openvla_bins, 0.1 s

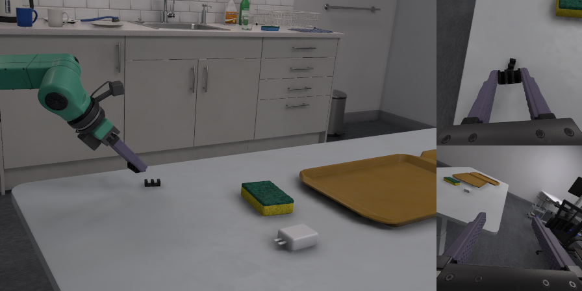R -272 93 216, 84 -4 53, 53 -2 -85, 80. L -176 36 1063, 51 60 62, 59 28 -76, 39. Camera 426, 6 -95 -30

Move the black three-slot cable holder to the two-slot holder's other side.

128 128 128 128 128 128 255 122 138 128 127 133 130 93
